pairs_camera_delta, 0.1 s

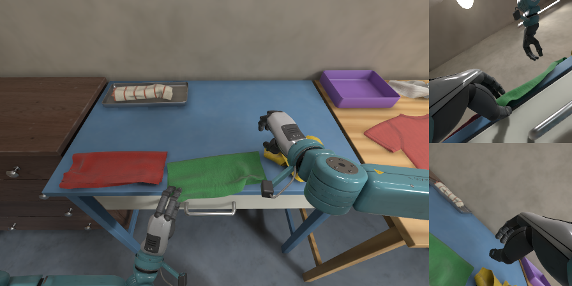R 127 -18 499, -10 12 99, -14 -98 10, 26, tips 15 26 124, 21 68 125, 4 67 125. L -99 144 531, 26 -60 76, -4 78 63, 29, tips 15 -26 125, 21 -70 125, 4 -69 125. Base. Head 0 49. Camera 1269, 0 -66 -75

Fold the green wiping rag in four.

R: position x=+0 y=+0 z=+0 grip=+1 thumb thumb_x=+0 thumb_y=+0 thumb_z=+0 middle middle_x=+0 middle_y=+0 middle_z=+0 | L: position x=+0 y=+1 z=-6 grip=-8 thumb thumb_x=+0 thumb_y=-5 thumb_z=+0 index index_x=+0 index_y=+4 index_z=+0 middle middle_x=+0 middle_y=+5 middle_z=+0 | base forward=+0 left=+0 turn_left=+0.0 | head pan=+0.0 tilt=-0.1
